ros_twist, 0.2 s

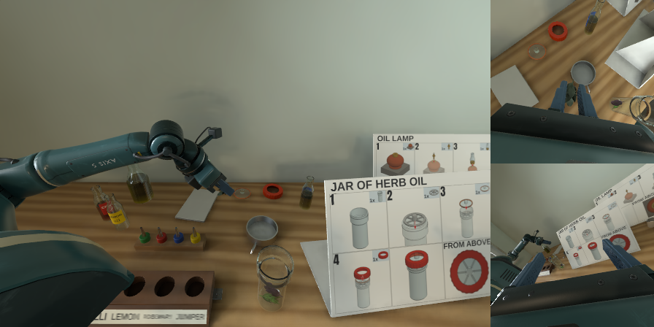R 326 -410 309, 60 80 -7, 72 -57 -39, 110. L 433 291 190, 52 -26 -81, -45 -89 0, 21. Base. Head 30 30. Camera 108 45 500, 75 43 -50, 50 -87 0

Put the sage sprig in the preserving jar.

right_twist: {linear: {x: 0.000, y: 0.000, z: 0.000}, angular: {x: 0.00, y: 0.00, z: 0.00}}
right_gripper: {position: 0.110}
left_twist: {linear: {x: -0.052, y: -0.121, z: 0.027}, angular: {x: 0.05, y: 0.10, z: -0.74}}
left_gripper: {position: 0.018}
cmd_vel: {linear: {x: 0.000, y: 0.000}, angular: {z: 0.00}}
head: {pan: 0.00, tilt: 0.00}
